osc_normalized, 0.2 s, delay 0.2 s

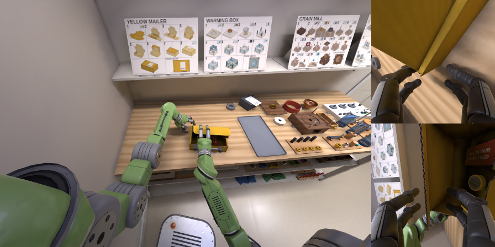R 552 -8 186, 98 10 -20, -20 -2 -98, 53, tips 18 -34 147, 18 35 146, -18 35 147, -18 -35 146. L 689 91 48, 28 -46 -85, -52 67 -53, 49, tips 18 33 147, 18 -32 146, -18 -33 147, -18 33 147. Base. Head 10 48. Camera 111 14 740, 66 12 -75, 18 -98 0

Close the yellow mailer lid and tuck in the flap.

[0.017, 0.007, 0.056, -0.016, 0.232, -0.005, 0.16, 0.000, 0.000, 0.000, 0.000, 0.000, 0.000, 0.000, 0.000, 0.000, 0.000, 0.000, 0.000, 0.000, 0.000, 0.000, 0.000, 0.000, 0.000, 0.22, 0.000, 0.000, 0.000, 0.000, 0.000, 0.000, 0.000, 0.000, 0.000, 0.000, 0.000, 0.000, 0.000, 0.000, 0.000, 0.000, 0.000]
